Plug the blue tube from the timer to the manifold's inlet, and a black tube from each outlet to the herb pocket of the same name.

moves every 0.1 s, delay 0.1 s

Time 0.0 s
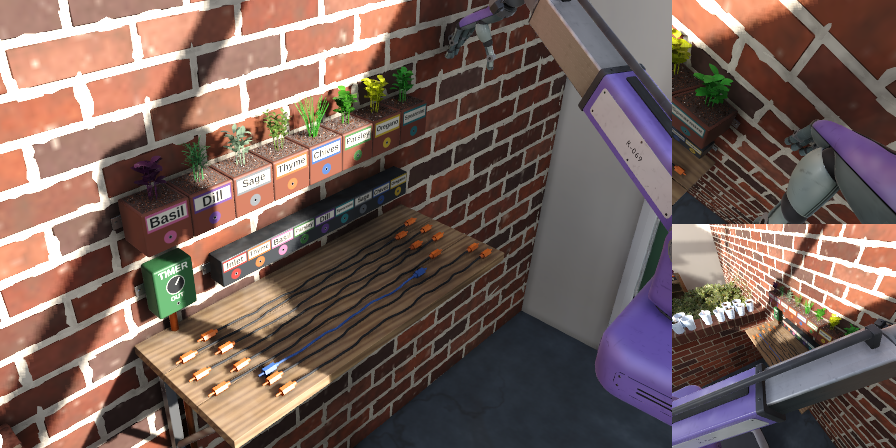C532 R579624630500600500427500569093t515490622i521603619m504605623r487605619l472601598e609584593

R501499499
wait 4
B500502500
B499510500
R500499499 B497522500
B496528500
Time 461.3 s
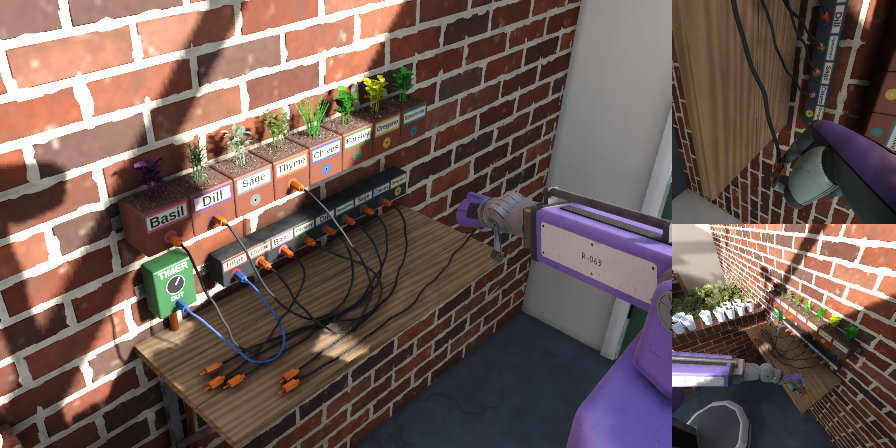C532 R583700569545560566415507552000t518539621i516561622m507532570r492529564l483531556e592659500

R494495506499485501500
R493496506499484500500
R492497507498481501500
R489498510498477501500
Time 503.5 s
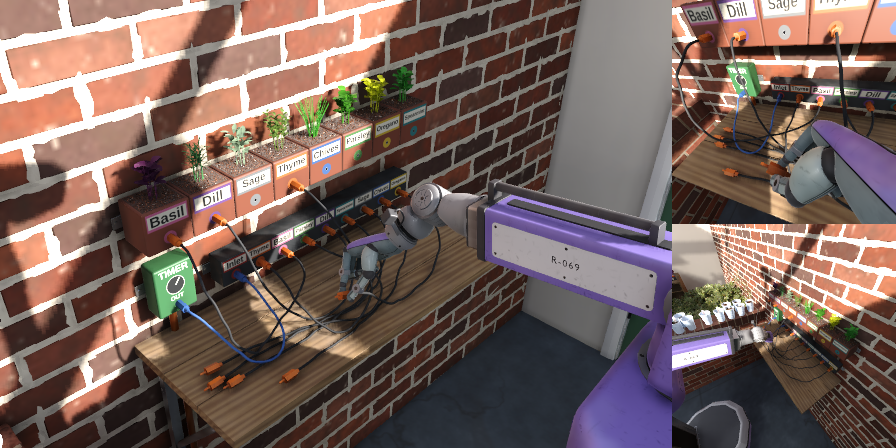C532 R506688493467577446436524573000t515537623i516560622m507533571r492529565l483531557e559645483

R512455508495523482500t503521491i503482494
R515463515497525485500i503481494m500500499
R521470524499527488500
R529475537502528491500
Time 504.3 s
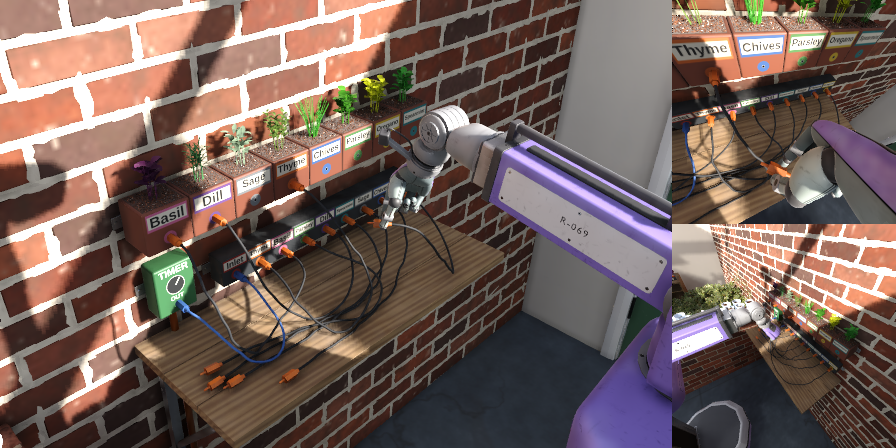C532 R524665516461587471506535594000t515537622i516560622m507533570r492529564l483531557e561617485

R536488557510528495500
R531490559510528494500
R525491562509528494500
R518492565508527493500
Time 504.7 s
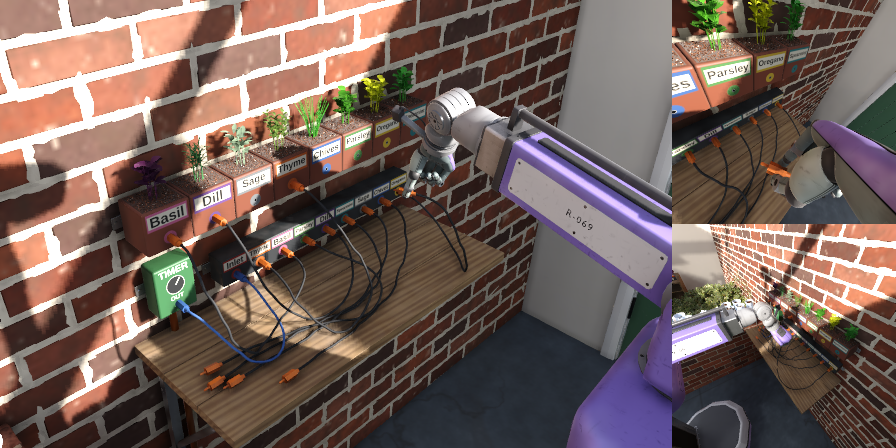C532 R537660539460592496543522588000t515537622i516560622m507533570r492529564l483531557e563614493

R511492566506526493500
R501493565504523493500
R494495561502519494500
R488497549501513495500
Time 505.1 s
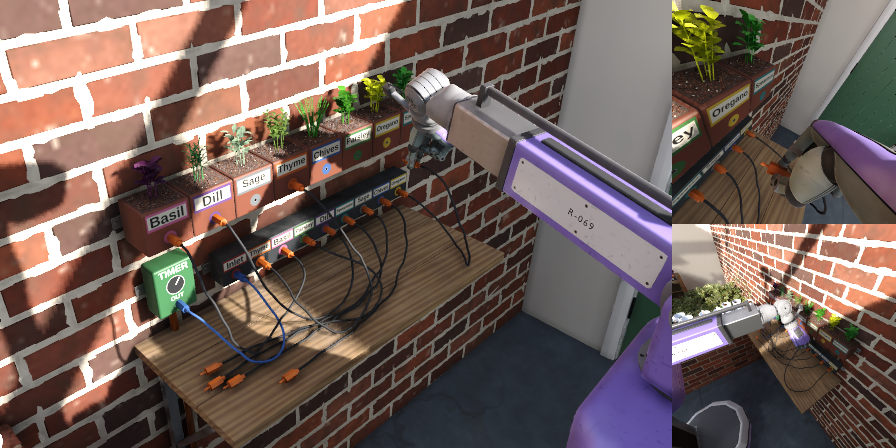C532 R541657564470594514570512570000t515537622i516560622m507533570r492529564l483531557e555612511

R486498536501508497500
R486498523
R488499516t503518492i502485495
R493499509t503512495i501491498
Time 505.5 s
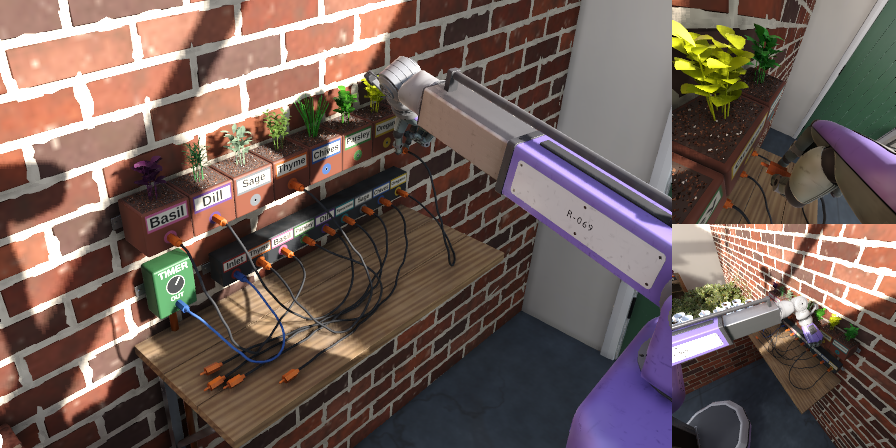C532 R536657578475595517577509563000t515537622i516560622m507533570r492529564l483531557e544611527

Rt502510496i501493498
Ri501492498
Rt501509497i501490498
hold
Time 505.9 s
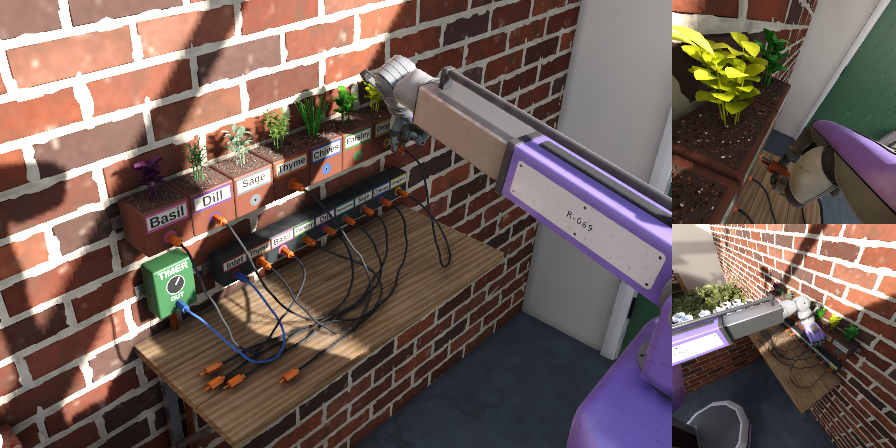C532 R535657579475595517577509563000t516538622i516562622m507533570r492529564l483531557e542611530

hold
hold
hold
hold
R501499499
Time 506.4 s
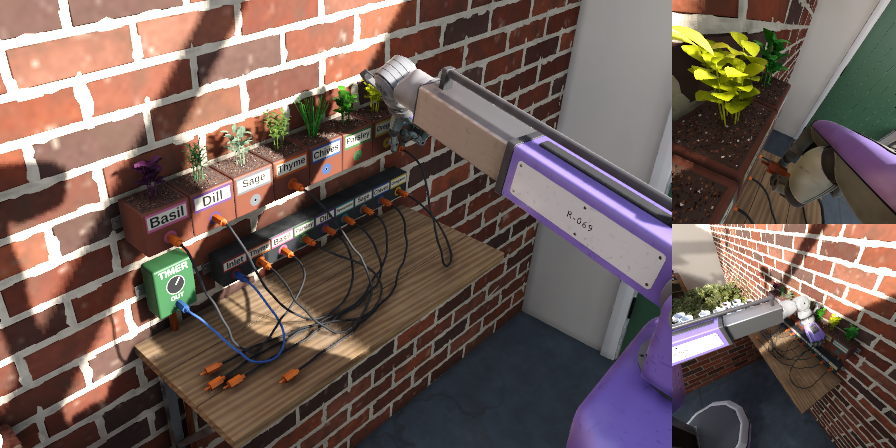C532 R535657579475595518577509563000t516537622i516561622m507533570r492529564l483531557e542611530

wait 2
R500498499500499500500
R500498499500497500500
R499498500
R499498502
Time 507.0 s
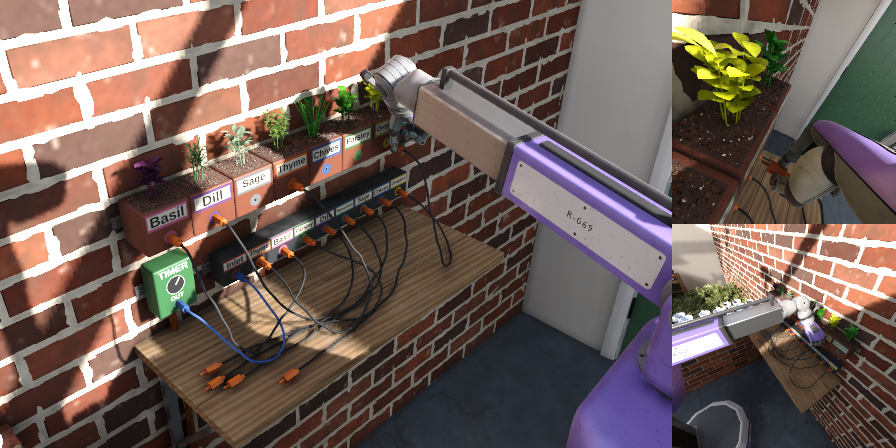C532 R534656579475595517576509564000t516537622i516561622m507533570r492529564l483531557e542611529

R498498503
R497499503
R496500503
R496500503
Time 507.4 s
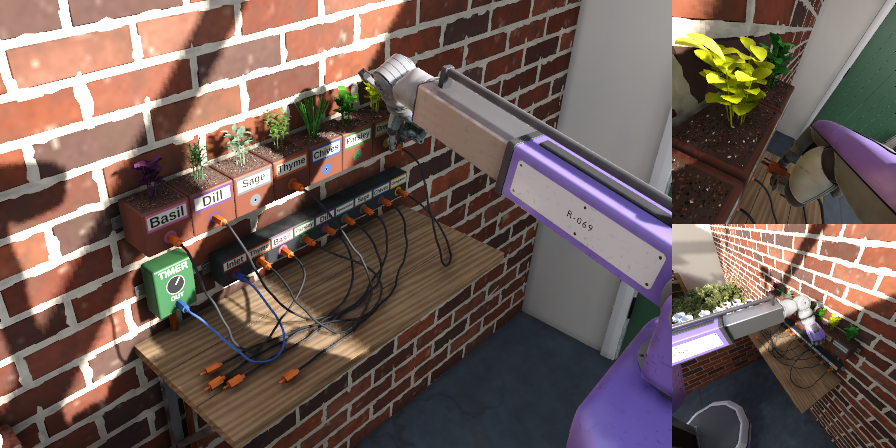C532 R533656580474595517575509565000t516537622i516561622m507533570r492529564l483531557e542610530

R498499502
Rt500511496
Rt501513495i502488497
Rt501515494i502486496
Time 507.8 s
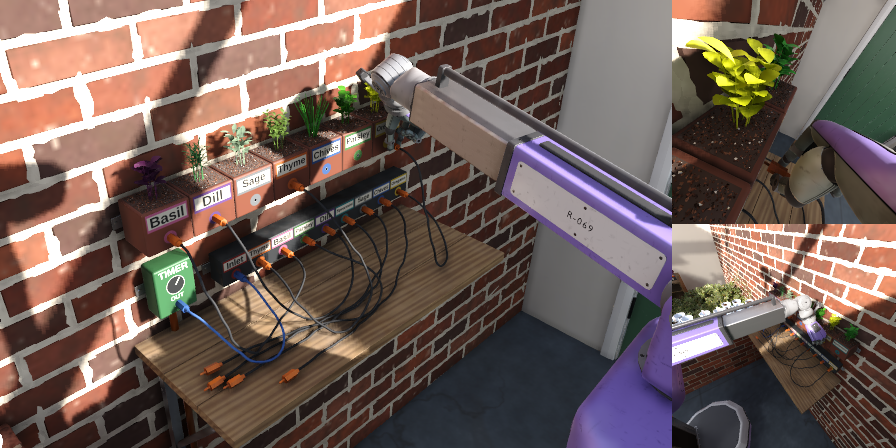C532 R532656581474595517575509565000t516537622i516561622m507533570r492529564l483531557e540611531

Rt502517493i503484496
Rt502519492i503482495
Rt502520491i503480493
Ri503481494
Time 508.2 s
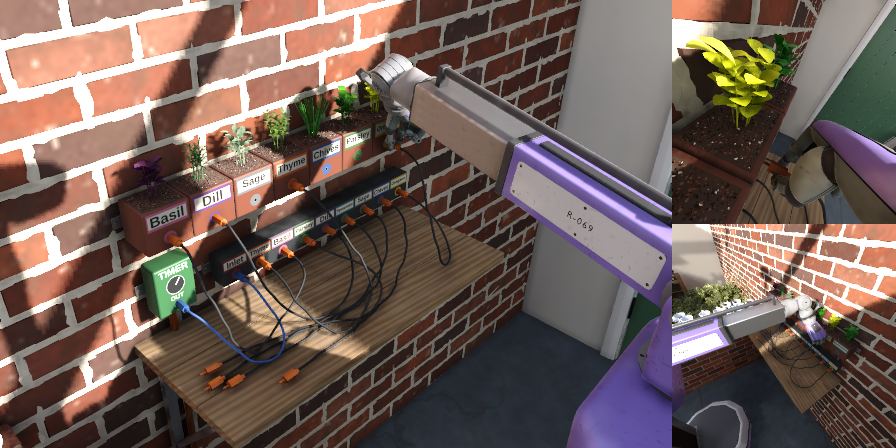C532 R532656581474595517575509565000t515538622i516561622m507533570r492529564l483531557e540611531

hold
hold
hold
hold
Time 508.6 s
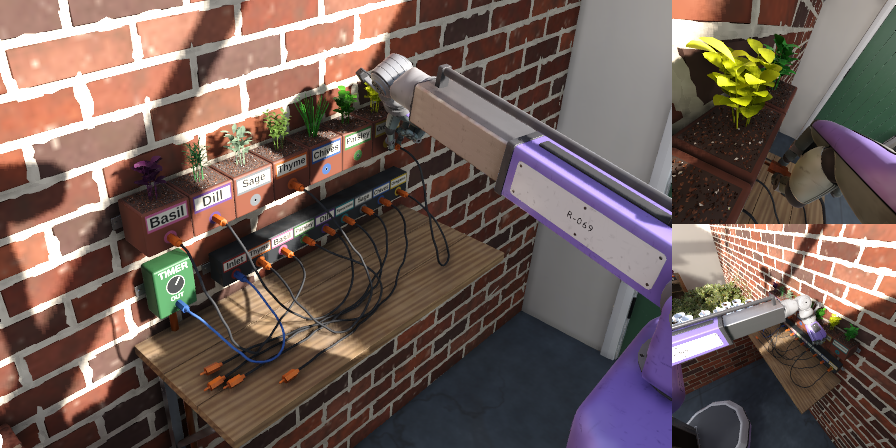C532 R532656581474595517575509565000t515539622i516562622m507533570r492529564l483531557e540611531

hold
hold
R499500502500501500500t503521490i504475491
R498500504500503500500t504526487i505470488
R496500505500505500500t505527486i506469488
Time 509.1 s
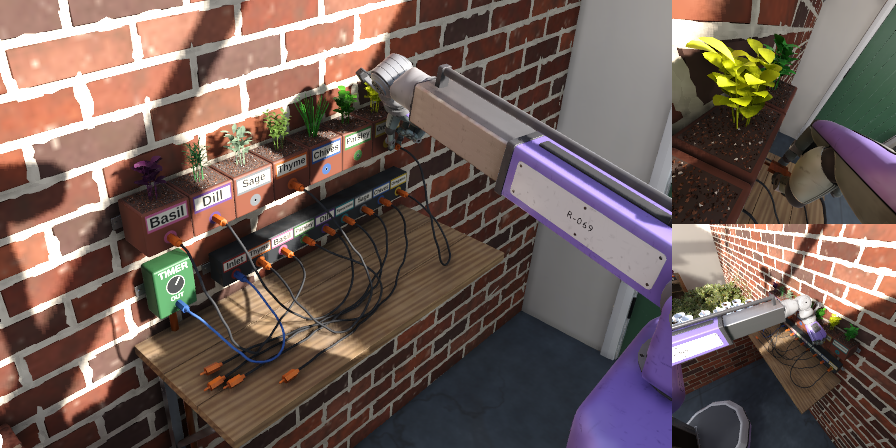C532 R532656581475595517576509565000t515539622i516562622m507533570r492529564l483531557e540611531

R495500504500505500500
R495500504500505500500
R495500504500504500500t507528485i505471488
hold
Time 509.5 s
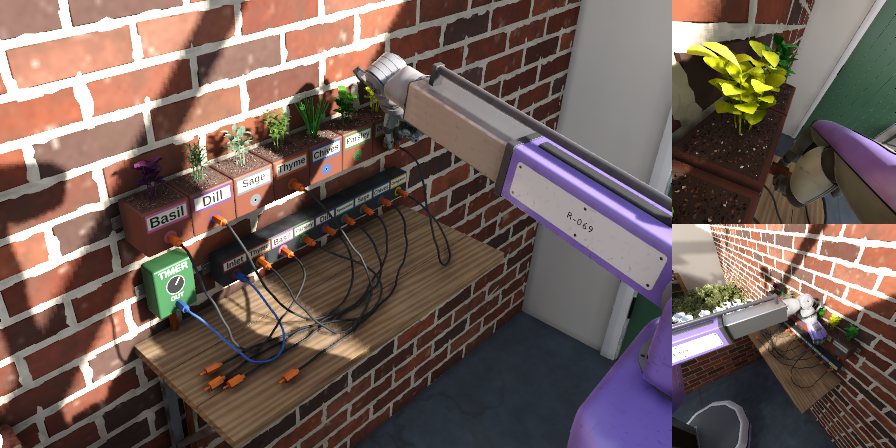C532 R532656582476595518580509560000t513539621i516561622m507533570r492529564l483531557e537611534

R496501503500501500500
Rt509526486i505469487
hold
hold
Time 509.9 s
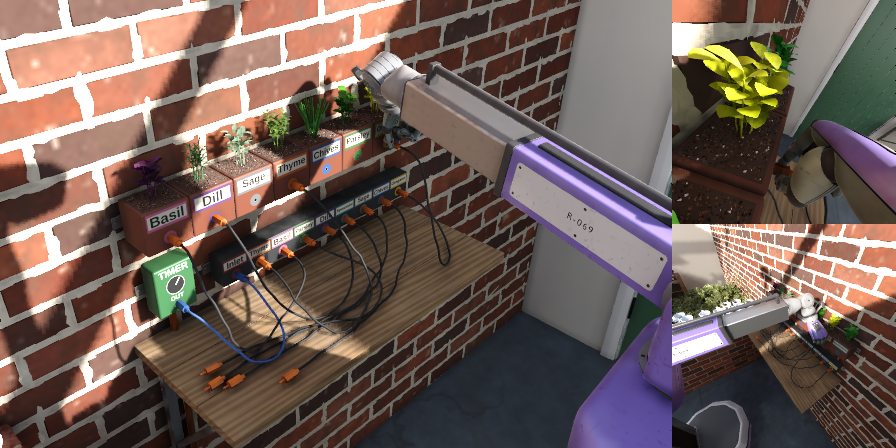C532 R531656583477596519582508557000t511540621i517562622m507533570r492529564l483531557e536611534

Rt511526487i505470488
R498500501t511524488i504472489
R500500499t511523489i504474491
R501500499
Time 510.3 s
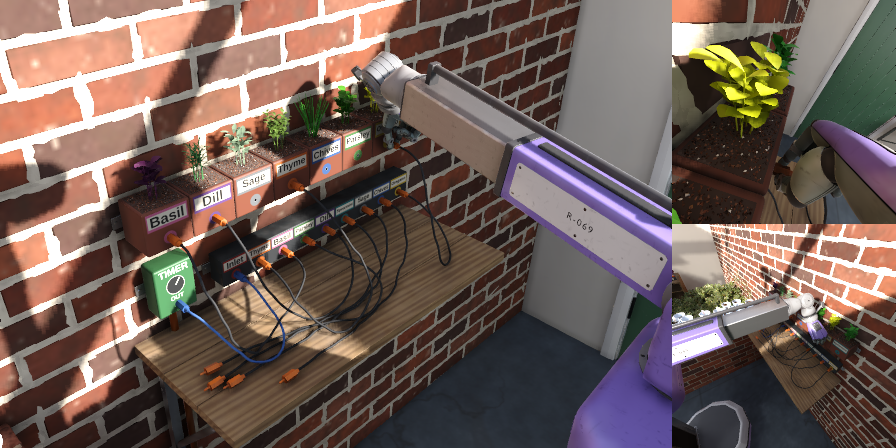C532 R531656583477596519581508557000t512540621i516562622m507533570r492529564l483531557e536611534

Rt509521490i503475492
R500499500t504512496i501488497r500500499
Rt499501500i499501500r500501500l499500500
Rt498500500r499500500l499500500
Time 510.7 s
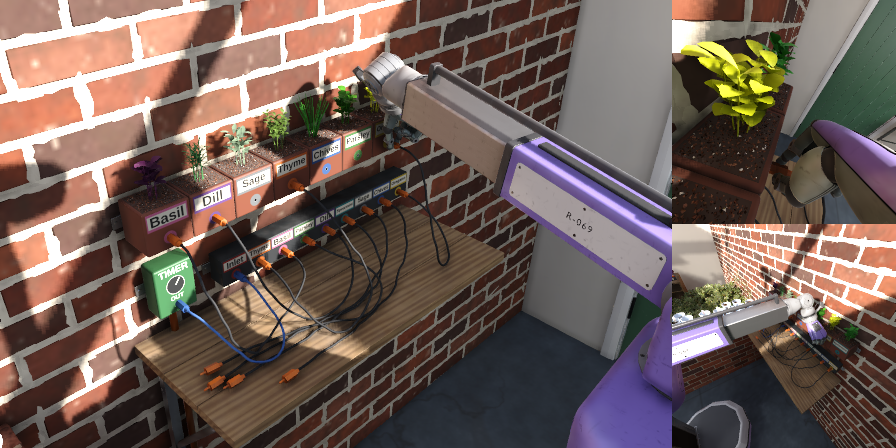C532 R532656582477595519581509557000t514538622i519561622m507533570r492529564l483531557e537611534

Ri499502500r499500500l501500500
Rt500500499r500499500l501500500
Rt501499499i500501500
Rt501495499i499504500m500500501l500500501
Rt503489500i499507501m500501508r500500503l500501505
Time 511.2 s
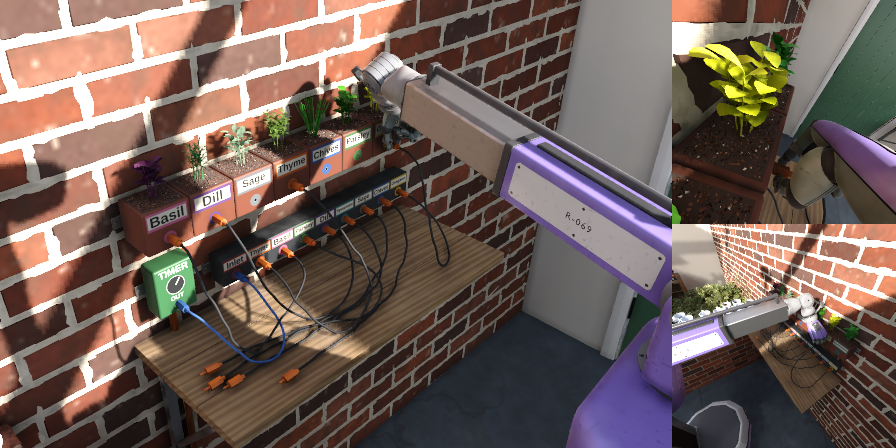C532 R531656582477595519581509558000t512537621i517565623m507533570r492529565l483531557e537610534

Rt502491500i499506500m500501507r499502510l500500505
Rt502494501i499502500m500502511l500501509
Ri499499500m500502506r499501506l500500505
Ri499497500m500503505r500501505l500502507
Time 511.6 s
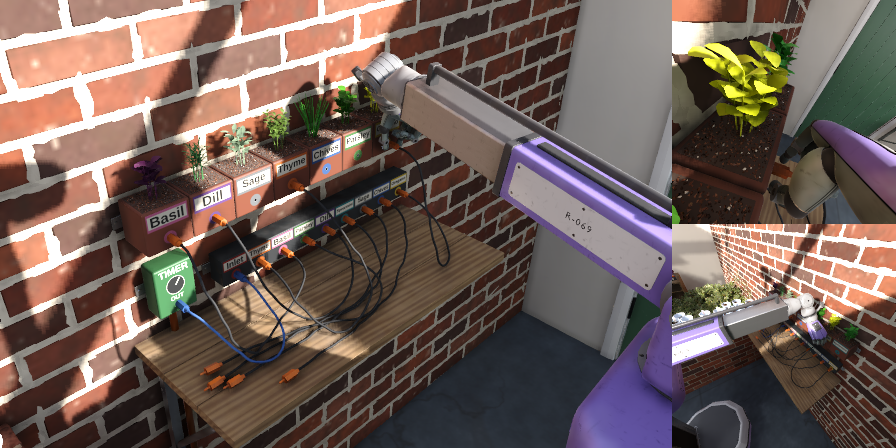C532 R531656582477595519581509558010t515528621i515570623m507534580r492530574l482531564e537610534

Rm500501503r500501503l500501506
Rm499501505r500501503l500500504
Rl500501502
Rl500501502
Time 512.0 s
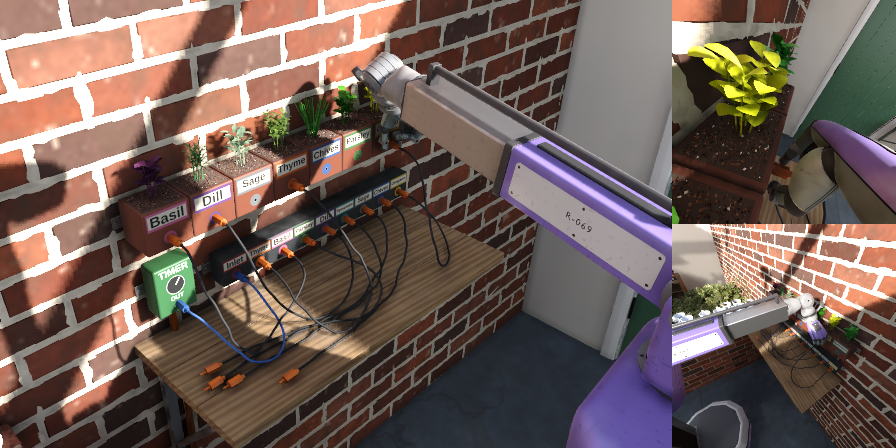C532 R531656582477595519581509558009t515527622i515568623m506536585r491531578l482532569e537610534

R503499498502498502500
R505499496504495504500l500500501
R508500493506492506500
R509500492507491507500
